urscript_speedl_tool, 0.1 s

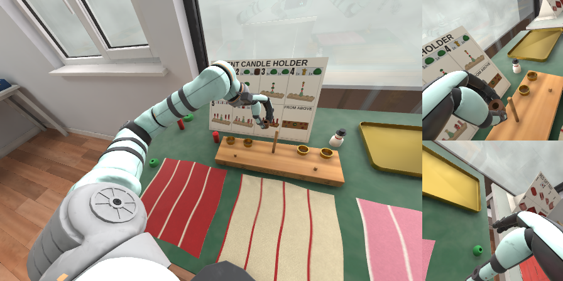R 627 349 20, 0 100 0, 83 0 56, 81, tips 13 -10 103, 18 89 104, 3 90 105. L 115 333 369, 27 91 -32, -75 -1 -66, 17, tips 13 -24 105, 17 -53 105, 3 -54 105. Base. Head 42 36. Camera 510, -12 72 69, 99 16 0

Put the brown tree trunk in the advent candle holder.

speedl(in_tool([0.000, 0.000, 0.000, 0.00, 0.00, 0.00]), a=5) # right
rq_move(0) # right
set_thumb([0.000, 0.000, 0.000]) # right
set_index([0.000, 0.000, 0.000]) # right
set_middle([0.000, 0.000, 0.000]) # right
speedl(in_tool([0.027, -0.021, 0.011, -0.02, 0.00, 0.04]), a=5) # left
rq_move(247) # left
set_thumb([0.000, 0.000, 0.000]) # left
set_index([0.000, 0.000, 0.000]) # left
set_middle([0.000, 0.000, 0.000]) # left
set_base([0.000, 0.000, 0.00])
set_head([0.00, 0.00])
